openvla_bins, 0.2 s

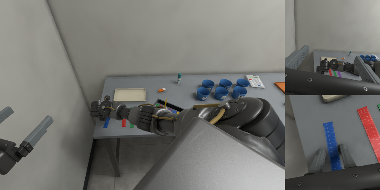R -219 130 958, 4 27 96, 100 6 -6, 36. L -289 55 374, 24 -63 74, 97 17 -17, 110. Camera 779, 0 -71 -70

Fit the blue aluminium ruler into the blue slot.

128 128 128 128 128 128 46 128 128 128 128 128 128 255
